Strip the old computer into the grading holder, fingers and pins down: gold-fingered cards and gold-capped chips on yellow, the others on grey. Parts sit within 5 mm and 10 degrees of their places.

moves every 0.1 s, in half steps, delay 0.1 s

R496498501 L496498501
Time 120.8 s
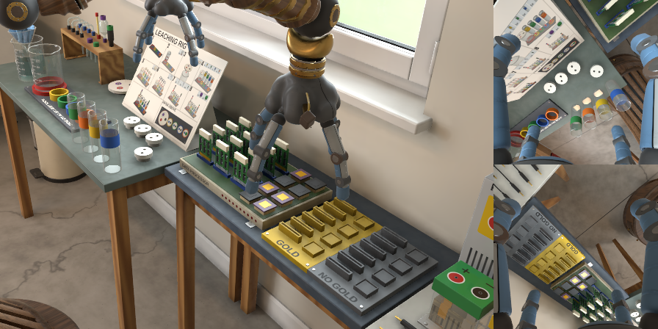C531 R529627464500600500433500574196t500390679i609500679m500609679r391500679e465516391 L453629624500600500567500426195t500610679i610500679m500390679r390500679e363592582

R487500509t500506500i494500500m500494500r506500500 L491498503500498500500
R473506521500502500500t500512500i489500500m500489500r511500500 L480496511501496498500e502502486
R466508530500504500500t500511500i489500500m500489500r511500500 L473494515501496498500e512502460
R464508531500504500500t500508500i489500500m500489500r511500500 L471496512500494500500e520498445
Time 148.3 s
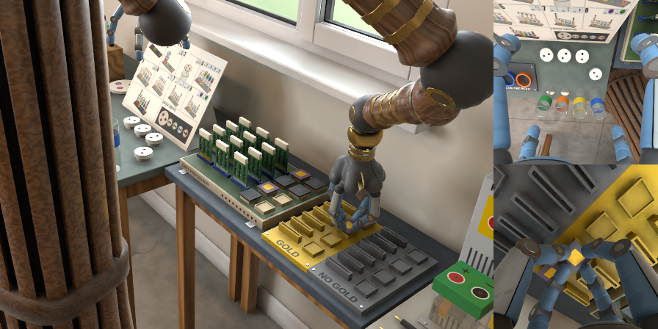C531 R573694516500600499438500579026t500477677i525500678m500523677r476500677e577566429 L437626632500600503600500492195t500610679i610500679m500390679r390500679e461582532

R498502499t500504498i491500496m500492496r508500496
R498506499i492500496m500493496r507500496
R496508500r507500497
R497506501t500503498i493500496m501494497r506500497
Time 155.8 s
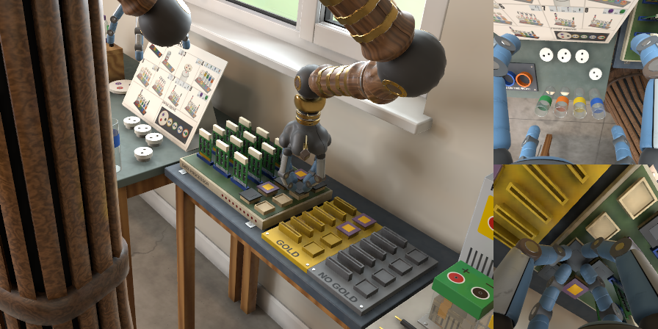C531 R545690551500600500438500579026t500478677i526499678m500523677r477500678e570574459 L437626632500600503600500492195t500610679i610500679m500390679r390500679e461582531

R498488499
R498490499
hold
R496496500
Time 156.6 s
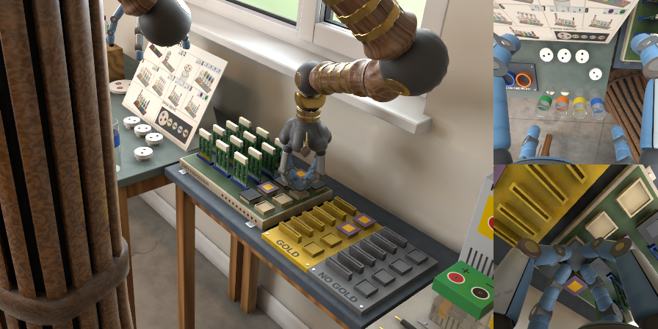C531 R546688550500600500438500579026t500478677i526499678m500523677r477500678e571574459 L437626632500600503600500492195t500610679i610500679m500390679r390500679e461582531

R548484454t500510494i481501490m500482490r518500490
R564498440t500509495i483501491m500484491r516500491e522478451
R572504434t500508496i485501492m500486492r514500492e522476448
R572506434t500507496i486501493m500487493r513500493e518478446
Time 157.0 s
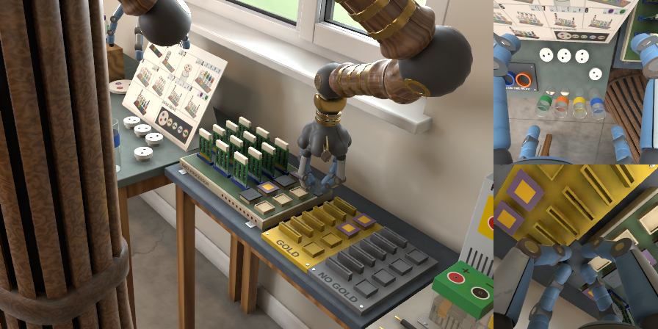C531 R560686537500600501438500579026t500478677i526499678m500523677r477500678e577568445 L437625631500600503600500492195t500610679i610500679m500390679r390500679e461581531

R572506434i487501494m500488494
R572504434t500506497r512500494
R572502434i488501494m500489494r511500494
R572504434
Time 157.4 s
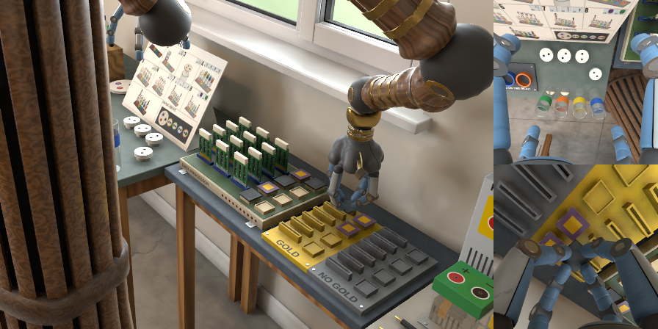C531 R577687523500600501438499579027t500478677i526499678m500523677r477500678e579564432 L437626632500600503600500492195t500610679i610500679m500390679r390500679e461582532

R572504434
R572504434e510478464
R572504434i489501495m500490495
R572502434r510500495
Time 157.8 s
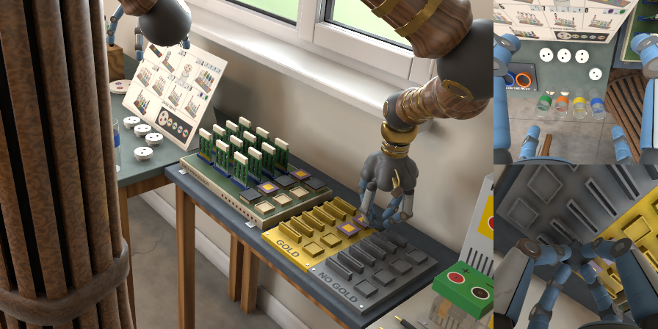C531 R591689509500600501438500579027t500478677i526499678m500523677r477500677e581560424 L437626631500600503600500492195t500610679i610500679m500390679r390500679e461582532

R569504434t500505498
R566508439
R547518456
R524526475
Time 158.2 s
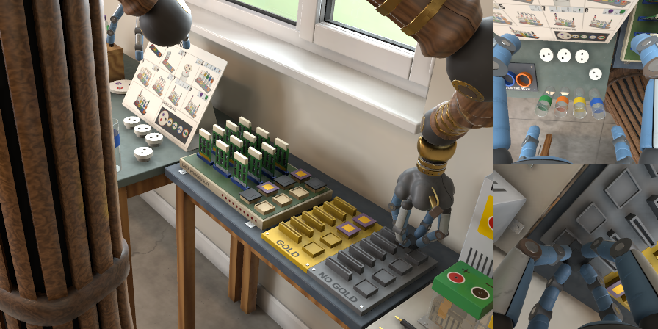C531 R608692495500600501438499579026t500478677i526499678m500523677r477500678e580557416 L437625631500600503600500492195t500610679i610500679m500390679r390500679e461582532

R508518491
hold
hold
hold
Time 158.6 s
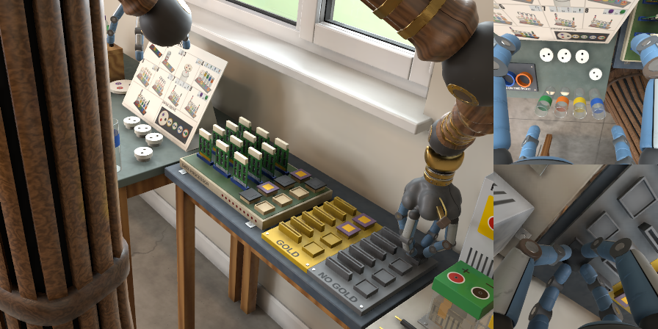C531 R609694494500600500438500579026t500478677i526499678m500523677r477500678e580559417 L437626632500600503600500492195t500610679i610500679m500390679r390500679e461582532

R497502498
R498506499t500504498i491501496m500492496r508500496
R497506501i492501496m500493496
R497506501t500503498r507500496e502502515
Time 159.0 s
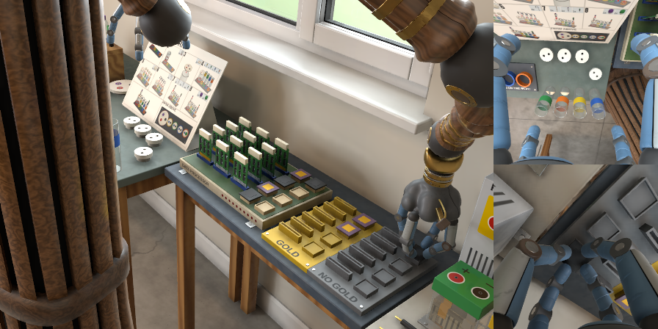C531 R609695494500600500438500579026t500478677i526499678m500523677r477500678e579560417 L437626631500600503600500492195t500610679i610500679m500390679r390500679e461582532

Rm500494497
Ri493501497r507500497
Rr506501497
Rt500502499
hold
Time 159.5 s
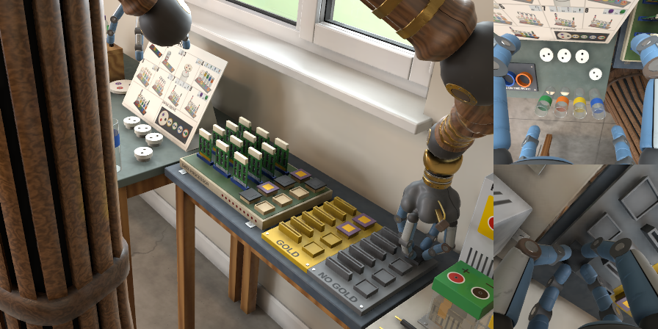C531 R609696494500600500438500579027t500477677i526499678m500523677r477500677e580559418 L437626632500600503600500492195t500610679i610500679m500390679r390500679e461582532

Rt500500499i496501498m500497499r503500499
Rt500496501i500501500m500502500r498500500
Rt500494502i504501501m500506501r494500501
Rt500494502m500507501
Ri504500501
R496494500m500502501
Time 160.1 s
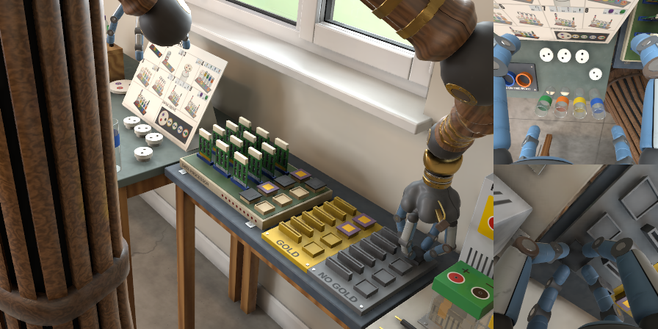C531 R609696494500600500438500579038t500471679i528500679m500529678r472499678e580559418 L437626632500600503600500492195t500610679i610500679m500390679r390500679e461582532

R491480507
R484466516
R468470539
R449480563
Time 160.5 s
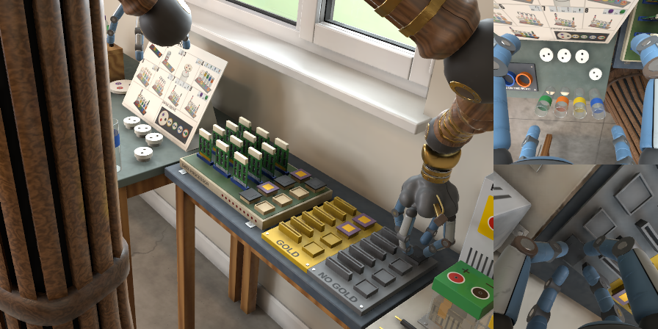C531 R608692495500600500438500579040t500471679i530500679m500530679r471499678e580557417 L437626632500600503600500492195t500610679i610500679m500390679r390500679e461582532

R436488576
R434490579e504514560
R434492579e502514564
R434490579e497516563
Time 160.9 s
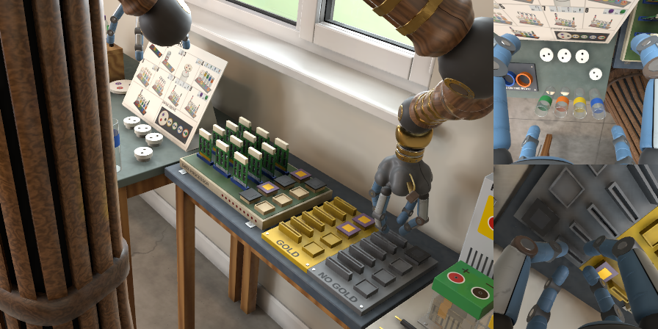C531 R595689511500600500438500579040t500471679i530500679m500530679r471499678e581559426 L437626632500600503600500492195t500610679i610500679m500390679r390500679e461582532

R432490578e493518566
R434490579e491518569
R434492579e490518571
R434490579
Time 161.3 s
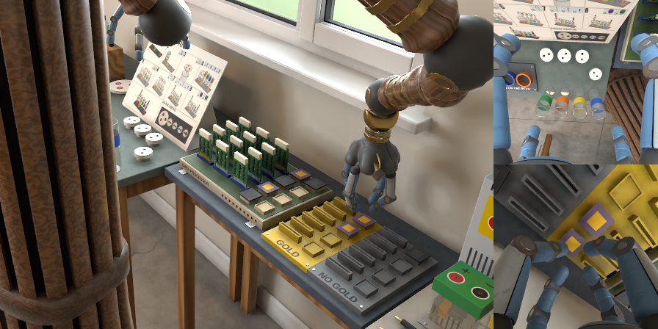C531 R579688532500600500438500579040t500471679i530500679m500530679r471499678e580564444 L437626632500600504600500492195t500610679i610500679m500390679r390500679e461582531

R435490578
R435490578
R436492576
R439496571e477508577
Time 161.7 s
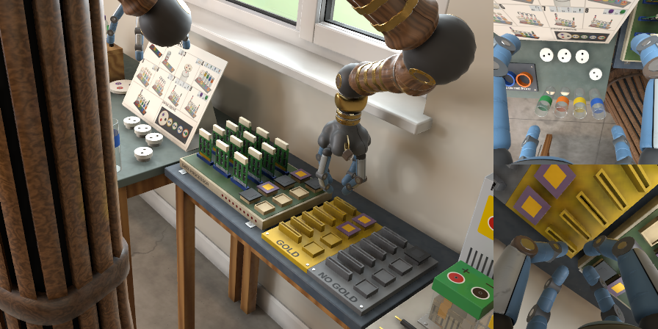C531 R565686550500600500438500579040t500471679i530500679m500530679r471499678e576568459 L437626632500600503600500492195t500610679i610500679m500390679r390500679e461582531

R456508551
R475520530
R488516512
hold
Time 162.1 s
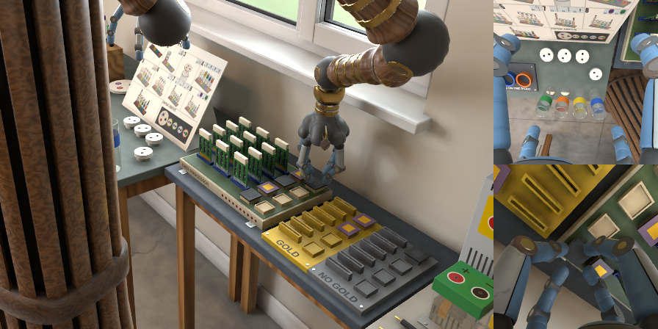C531 R557689560500600500438500579040t500471679i530500679m500530679r471499678e572569469 L437626632500600503600500492195t500610679i610500679m500390679r390500679e461582531

hold
hold
R496506500
R496516500
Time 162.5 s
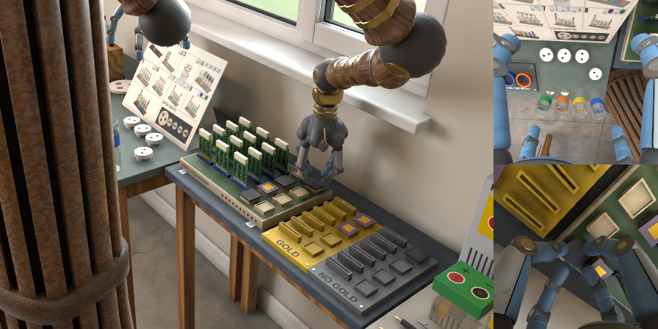C531 R557689560500600500438500579040t500471679i530500679m500530679r471499678e572569468 L437625631500600503600500492195t500610679i610500679m500390679r390500679e461582531

R498516499
R498510499
R498504499
hold
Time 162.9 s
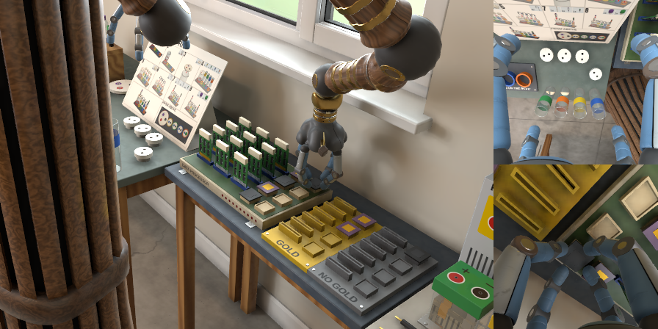C531 R557693560500600500438500579039t500471679i530500679m500529679r471499678e570571469 L437626632500600503600500492195t500610679i610500679m500390679r390500679e461582531

Rt500503500i497500500m500498500r502501500
Rt500505500i495500500m500496500r504501500
Rt500502500i499500500
Rt500499499i501500499m500501500r504500500
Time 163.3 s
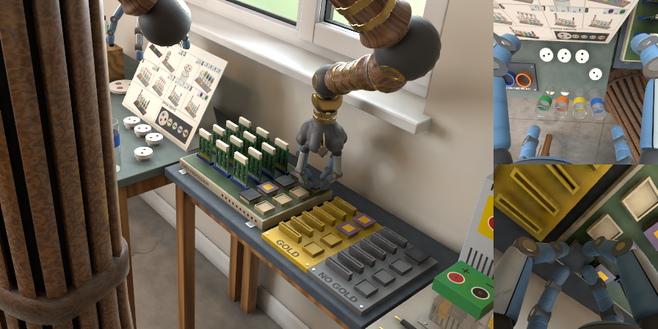C531 R557693560500600500438500579036t500472680i528500680m500528679r473500679e570571469 L437626632500600503600500492195t500610679i610500679m500390679r390500679e461582531

Rt500506498i492500497m500494497r505500498
Rt500508497i490500496m500492496r506500497
Rt500507498
Rr506500497
Rt500503499i492500497m500494498
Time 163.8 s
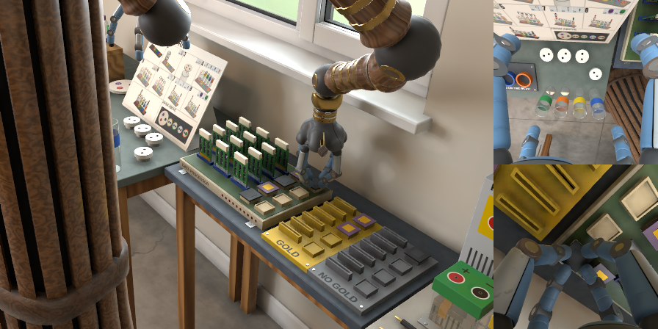C531 R557692560500600500438500579027t500478677i525500678m500524677r476500678e570571469 L437625631500600503600500492195t500610679i610500679m500390679r390500679e461582531

Rm500493497r507500497
Rt500504498i490500496m500491496r508500496
R498500499500500500500i489500495r509500496
Rt500505497i488500494m500489495r510500495
Rt500506496i487500493m500488494r511500494
Rt500507496i486500493m500487493r513500493
Rt500508496i484501492m500486493r514500493
R498498499t500509495m500485492r515500492
Rt500510495i482501491m500484492r516500492
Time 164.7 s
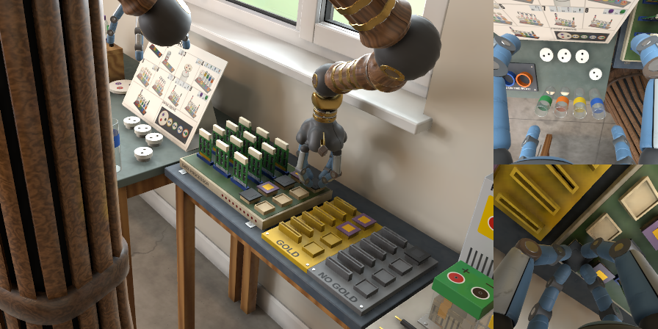C531 R557692560500600500438500579026t500478677i525499678m500523678r476500678e570571469 L437626632500600503600500492195t500610679i610500679m500390679r390500679e461582531

Ri481501490m500483491r517500491
Rt500511494i480501489m500482490r518501490
Rt500512493i479501488m500481489r519501489
Rt500513493i478501488m500480488r520500488
Ri477501487m500479488r521500488
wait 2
R498496499
hold
R498494499t500514492i476501486m500477487r523500487
Rt500517490i472501483m500474484r526500484
R498492499t500519489i470501481m500471482r529500482
Rt500519488i469501480m500470481r530500481
R498490499t500520488i468501479m500470480
R498488499
hold
R497490498
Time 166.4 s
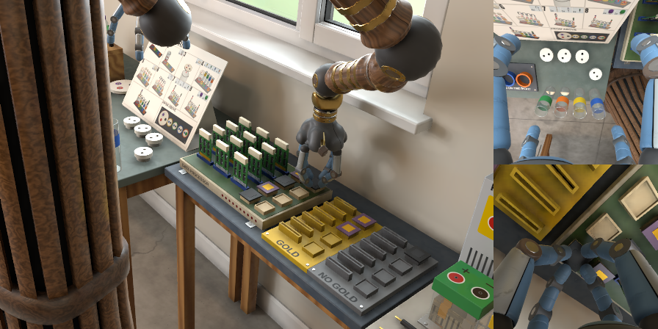C531 R557691560500600500438500579026t500478677i525499678m500523678r476500678e571570468 L437625632500600503600500492195t500610679i610500679m500390679r390500679e461582531

R496494500t500515491i475501485m500477486r523500486
R497492501t500513493i477501487m500479488r521500488
R498490499
R498488499
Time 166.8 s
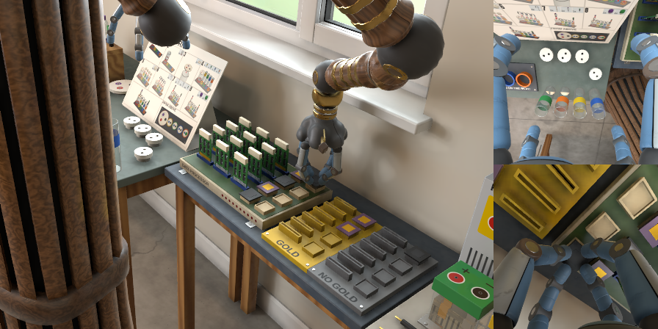C531 R557690560500600500438500579026t500478677i525499678m500523678r476500678e571570468 L437626632500600503600500492195t500610679i610500679m500390679r390500679e461582531

R498488499
R497492498
R497496498
hold
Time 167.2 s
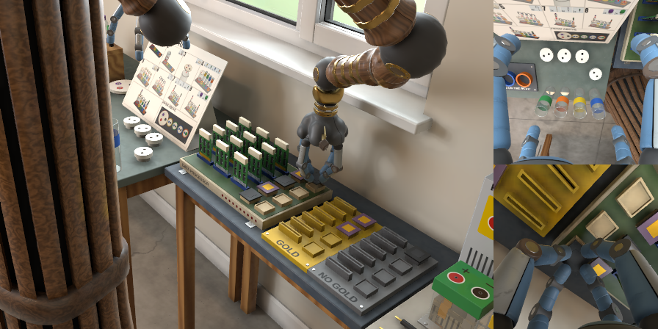C531 R557688560500600500438500579026t500478677i525499678m500523678r476500678e572569468 L437626632500600503600500492195t500610679i610500679m500390679r390500679e461582531

hold
R505486484t500510494i481501490m500483490r517500490
R516476465t500508496i484501492m500486493r514500493
R530484441i485501493m500487493r513500493e523486449
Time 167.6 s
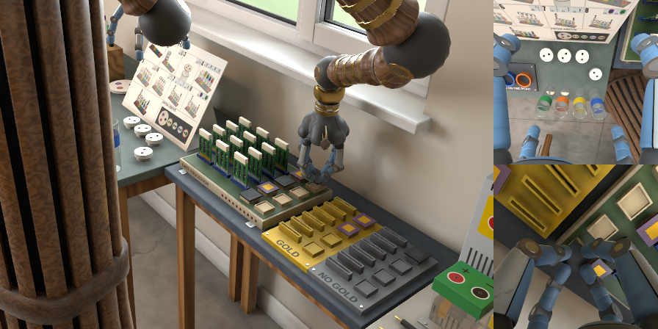C531 R559686556500600500438500579026t500478677i525499678m500523678r476500678e574568463 L437626632500600503600500492195t500610679i610500679m500390679r390500679e461582531

R540498421t500506497i488501494m500490495r510500495e523486437
R545502413t500505497i489501494m500491495r509501495
R544504410t500504498i490501495m500492496r508501496
R545504413
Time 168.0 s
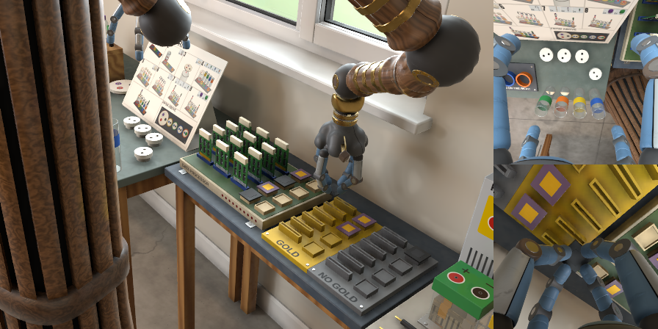C531 R568686540500600501438499579026t500478677i525500678m500523678r476500678e578566451 L437625631500600503600500492195t500610679i610500679m500390679r390500679e461582531

R545504413i491500496m500493496r507500496
R545504413
R546504411t500503498e509478438
R546504411i492501496r507501497
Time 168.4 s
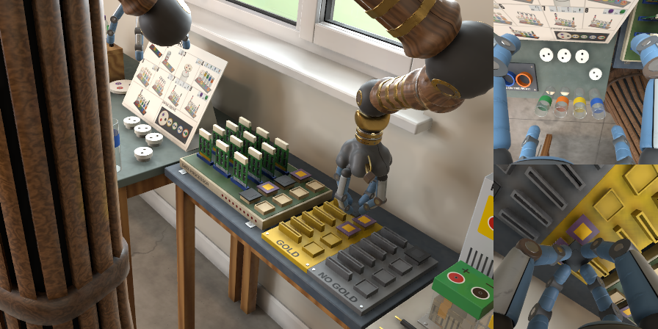C531 R580687518500600501438500579027t500478677i525499678m500523677r476499677e580561429 L437626632500600503600500492195t500610679i610500679m500390679r390500679e461582532

R543504412m500494497
R543504412
R543504412t500503499
R545506413
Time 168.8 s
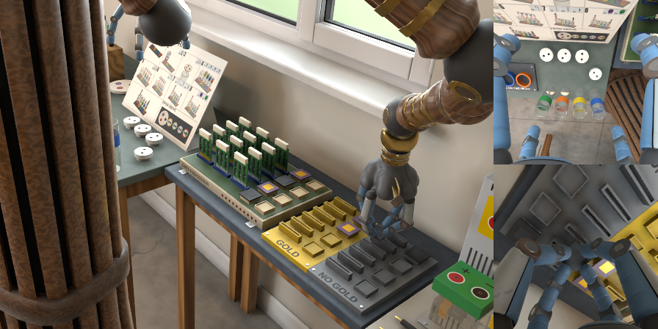C531 R590689498500600501438500579027t500478677i525499678m500523677r476499678e580557413 L437626631500600503600500492195t500610679i610500679m500390679r390500679e461582532

R541508420
R529518443
R517526468
R505518487m500493497
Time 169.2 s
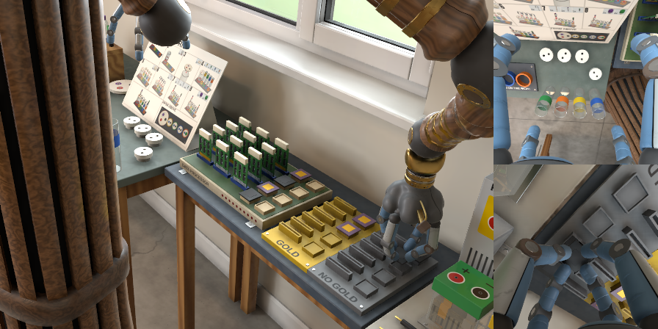C531 R597692485500600501438499579027t500478677i525499678m500523677r476499678e578555406 L437625631500600503600500492195t500610679i610500679m500390679r390500679e461582532

Rm500494497r506501497
hold
hold
R496502500
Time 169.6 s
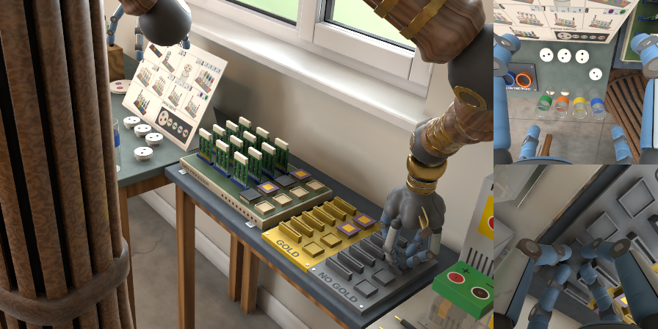C531 R597694484500600500438500579027t500478677i525499678m499523677r476500678e578556406 L437626632500600503600500492195t500610679i610500679m500390679r390500679e461582532

R497506501t500502499i494501497m501495498r505500498
R497506501
R498506499m500496498r504501498
Rt500501499i495500498
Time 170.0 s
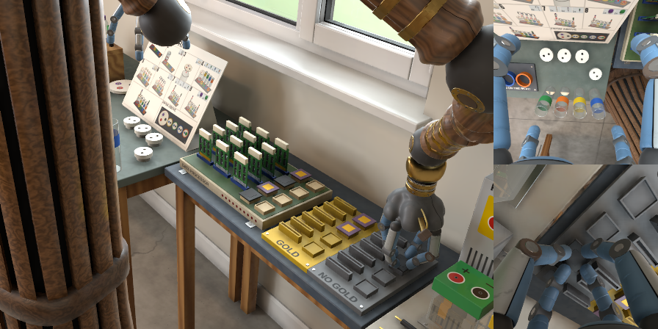C531 R597696484500600500438500579027t500478677i524500678m500523678r476499678e577557407 L437626632500600503600500492195t500610679i610500679m500390679r390500679e461582532

hold
Rm500497498
hold
Rt500501500r504501498
R497498501t500499500i498500498m500499499r502500499
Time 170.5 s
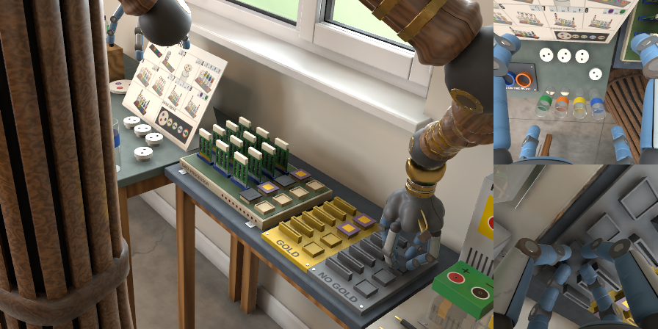C531 R597696484500600500438500579027t500477677i524500678m500523677r475500678e577557407 L437626632500600503600500492195t500610679i610500679m500390679r390500679e461582532

Rt500496501i502500500m500503501r498500500
Rt500494502i505500501m500506502r496501501
Rr495501502
Rt500497501r497500501
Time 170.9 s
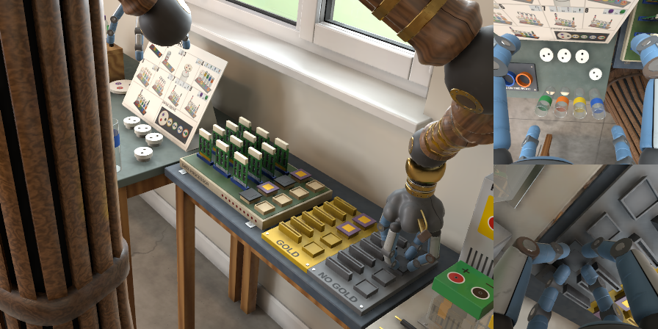C531 R597696484500600500438500579036t500472679i528500678m500528679r472500678e577557407 L437626632500600503600500492195t500610679i610500679m500390679r390500679e461582532

R496494500
R493478503e511486502
R486462508t500503500i498500500m500497500r503500500
R464460525500504500500t500503499i497500499m500496499r504500499
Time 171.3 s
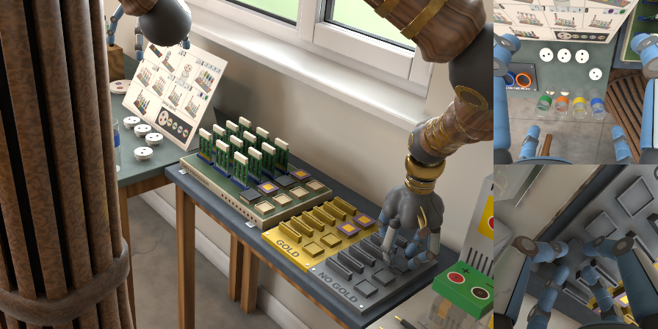C531 R596692485500600500438500579038t500472679i529500679m500529679r472500679e579555406 L437626632500600503600500492195t500610679i610500679m500390679r390500679e461582532

R441466544499512502500t500506497i492500496m500492496r508500496
R428474559499516502500t500501500i499500500m500499500r501500500
R424476562500516500500t500503499i497500499m500497499r503500499
R421478562500518500500t500504499i495500498m500495498r505500498
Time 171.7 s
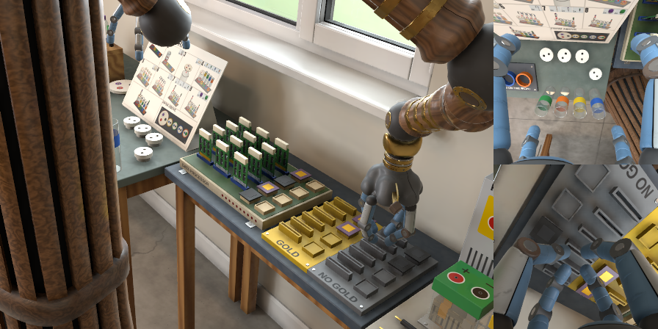C531 R582686497500600500447500585030t500475678i525500677m500524678r476500678e578558410 L437626632500600503600500492195t500610679i610500679m500390679r390500679e461582532

R421478562500520500500t500499501i501500501m500502501r498500501
R422478561500522500500
R422478561500524500500
R421478562500524500500
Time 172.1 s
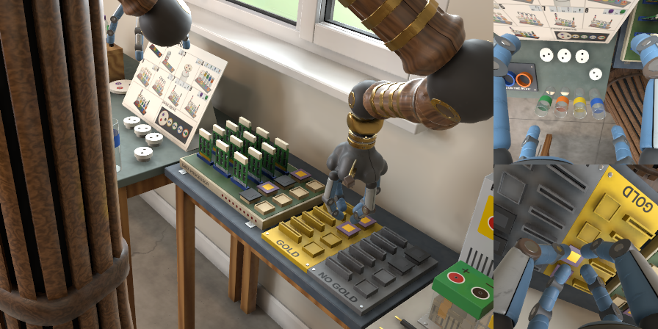C531 R567681510499600500460500592031t500475679i525500678m500525678r475500678e575564415 L437626632500600503600500492195t500610679i610500679m500390679r390500679e461582532

R419478561500524500500
R421478562500524500500
R421478562501524498500
R420478560501524498500
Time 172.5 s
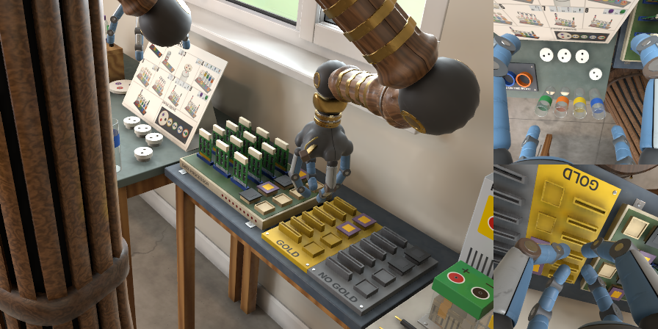C531 R550677524499600500479500598032t500475679i525500678m500526678r474500678e570574425 L437626632500600503600500492195t500610679i610500679m500390679r390500679e461582532

R421478562500524500500
R421478562500522500500e466536566
R420478560500520500500
R420478560500520500500
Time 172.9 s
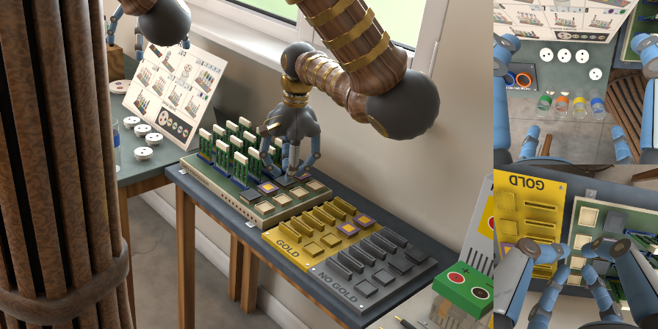C531 R530671540500600500499500600032t500475679i525500678m500526678r474500678e560585441 L437626632500600503600500492195t500610679i610500679m500390679r390500679e461581531

R421480562501518498500
R421482562501514498500
R422490561500512500500
R432508552503508499500
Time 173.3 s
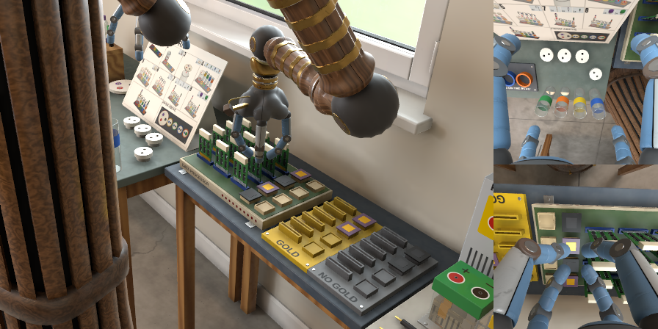C531 R513668554500600499511501599032t500475679i525500678m500526678r474500678e550592457 L437626632500600504600500492195t500610679i610500679m500390679r390500679e461582531

R446528540503502499500e470512547
R471536522
R490536506
R499522497
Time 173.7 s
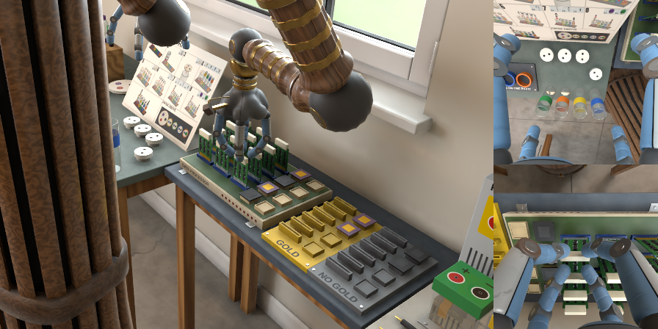C531 R506675560500600499512501599032t500475679i525500678m500526678r474500678e544595464 L437626632500600503600500492195t500610679i610500679m500390679r390500679e461582531

R499506497
hold
hold
hold
hold
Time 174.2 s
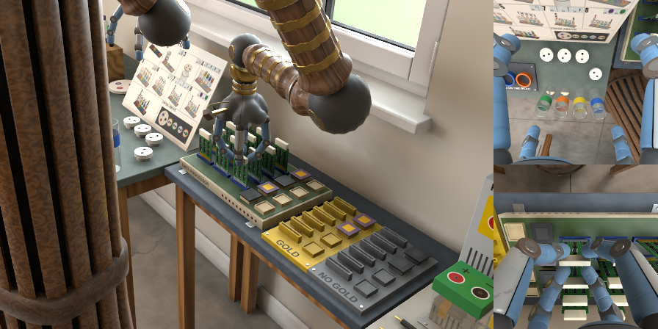C531 R506676560500600500512500599032t500475679i525500678m500526678r474500678e544595463 L437626632500600503600500492195t500610679i610500679m500390679r390500679e461582531

R501500498
hold
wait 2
Rt500505500i496500500m500496500r504500500
hold
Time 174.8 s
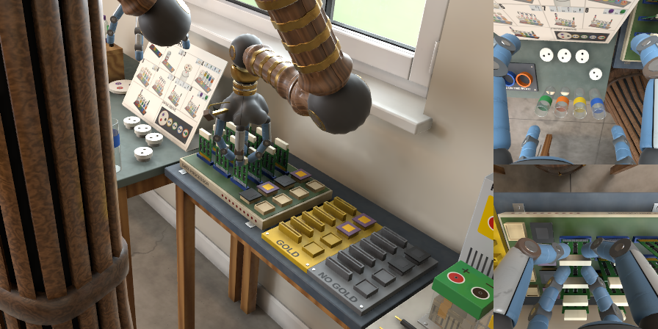C531 R506676560500600500512500599032t500475679i525500678m500526678r474500678e544595463 L437626632500600503600500492195t500610679i610500679m500390679r390500679e461582531

Rt500505500i496500500m500496500r504500500
Rt500505500i496500500m500495500r504500500
Rt500500499i496500500r504500500
Rt500499499i496500500m500495500r505500500
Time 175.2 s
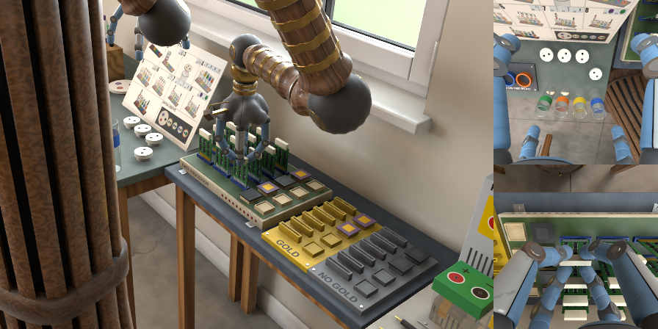C531 R506676560500600500512500599021t500480680i521500679m500521679r479500679e544595463 L437626632500600503600500492195t500610679i610500679m500390679r390500679e461582531

Ri498500500m500495500r505500500
Ri500501500m500495500r502500500
Rt500506497i490501495m500490495r510500495
Rt500521487i469501479m501471479r530500479
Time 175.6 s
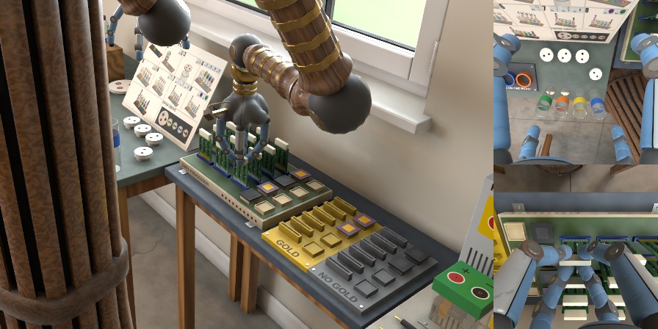C531 R506676560500600500512500599018t500479678i519499679m499516679r483500679e544595463 L437626632500600503600500492195t500610679i610500679m500390679r390500679e461582531

Rt500533477i453501461m501456461r545500461
Rt500534474i452502456m502454456r546498457
R500492500i457506461
R500484500i459506463m503455458r545496459
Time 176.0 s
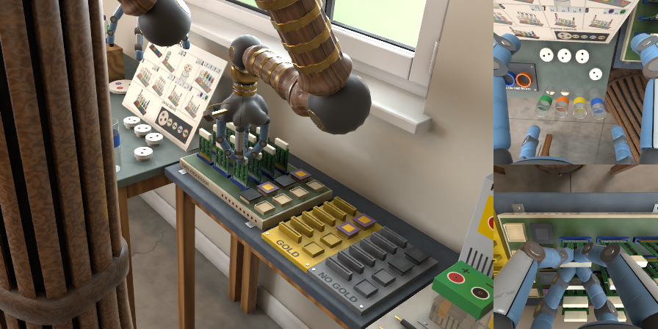C531 R506677559500600500512500599010t500484676i512495675m497513676r487502676e544595463 L437626632500600503600500492195t500610679i610500679m500390679r390500679e461582531

R500474500i459507463
R498472499t500531476m504455458
R506462494
R517446487t500530477i459509463r544494459
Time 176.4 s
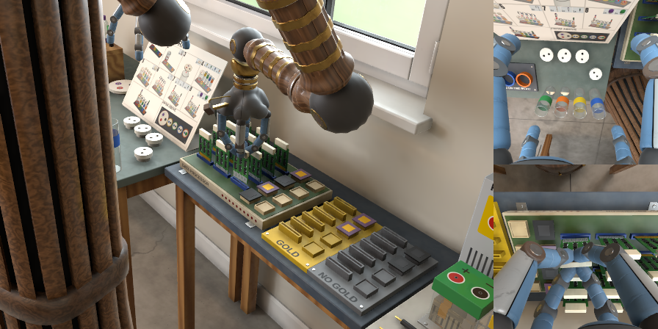C531 R507670559500600500512500599009t500484675i512495675m498513676r487503676e546594463 L437626632500600503600500492195t500610679i610500679m500390679r390500679e461582531

R536434479
R552428471i459510463r544493459e543476474
R566440463e548472463
R576462459i459511463r544492459e541476455
